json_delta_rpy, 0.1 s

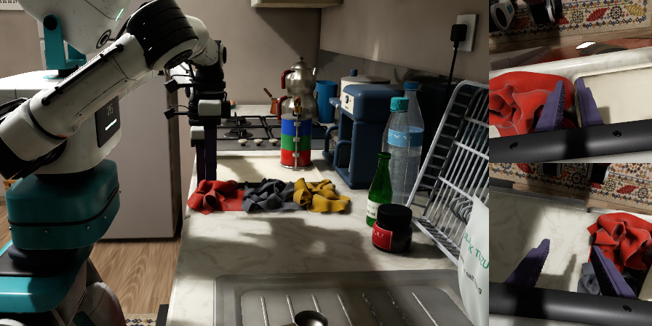R 365 15 131, 0 0 -100, 0 100 0, 70. L 332 238 26, 0 1 -100, 0 100 1, 20. Base. Camera 389 -973 446, 5 96 -29, 100 -5 0

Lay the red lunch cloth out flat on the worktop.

{"left": {"grip": 0.00}}
